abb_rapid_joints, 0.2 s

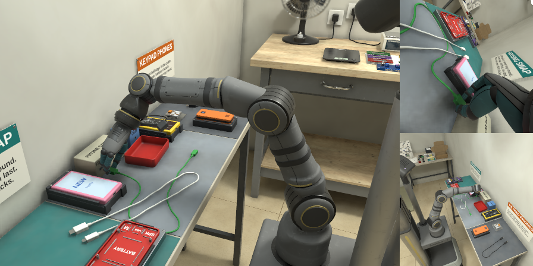R joints -20 18 -24 79 49 71 -103, 534 118 886, 29 1 -96, 10 99 4, 7, tips 12 23 104, 14 48 104, 6 37 53. Torso joints 304. Base. Camera 68 742 1377, 31 -83 -46, -94 -35 0
MoveAbsJ [-20.4,18.2,-24.4,79.3,48.6,70.8,-103.0], vmax, fine, tool0;
g_MoveTo 7.1;
Set_thumb [11.6,22.9,104.1];
Set_index [13.5,47.8,104.4];
Set_middle [5.7,37.5,52.6];
Set_torso [303.5];
Set_base [0.0,0.0,0.0];

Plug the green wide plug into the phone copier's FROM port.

MoveAbsJ [-21.1,17.2,-24.2,80.5,47.9,68.4,-104.5], vmax, fine, tool0;
g_MoveTo 0.0;
Set_thumb [13.9,32.6,101.9];
Set_index [15.4,40.0,101.4];
Set_middle [5.6,37.5,52.6];
Set_base [0.0,-0.1,0.0];
